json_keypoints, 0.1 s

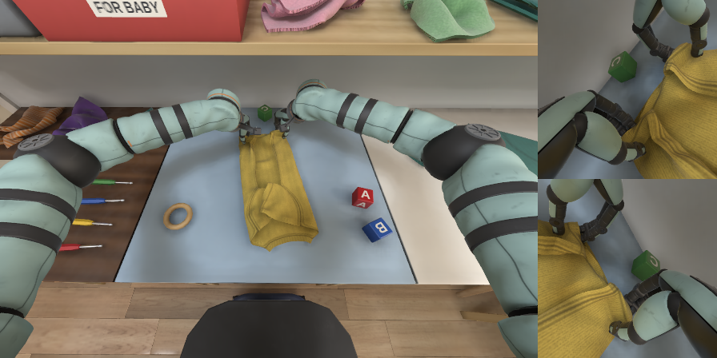R 694 -43 14, 0 0 -100, 87 49 0, 14, tips 12 25 105, 17 50 106, 4 52 105. L 670 80 16, 0 0 -100, -99 12 0, 14, tips 12 -25 105, 18 -53 106, 3 -50 106. Base. Head 0 40. Camera 229 0 449, 54 0 -84, 0 -100 0
{"right": {"points": [694.4, -43.8, 133.8, 679.1, -51.5, 13.8, 708.6, -35.1, 13.8], "thumb": [12.3, 24.8, 104.6], "index": [17.4, 50.4, 105.5], "middle": [3.6, 52.0, 105.0]}, "left": {"points": [669.6, 80.1, 135.5, 653.1, 82.4, 15.5, 686.9, 78.3, 15.6], "thumb": [12.3, -24.8, 104.9], "index": [18.1, -52.8, 105.9], "middle": [3.0, -49.9, 105.5]}, "base": [0.0, 0.0, 0.000], "head": [0.000, 0.700]}

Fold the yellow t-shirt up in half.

{"right": {"points": [695.5, -43.8, 132.1, 684.4, -49.1, 12.1, 705.8, -37.2, 12.1], "thumb": [12.3, 29.8, 104.5], "index": [17.4, 44.4, 105.5], "middle": [3.6, 47.0, 105.0]}, "left": {"points": [670.5, 80.6, 132.5, 659.6, 82.1, 12.4, 682.5, 79.4, 12.5], "thumb": [12.3, -30.8, 104.9], "index": [18.1, -45.8, 105.9], "middle": [3.0, -43.9, 105.5]}, "head": [0.002, 0.699]}
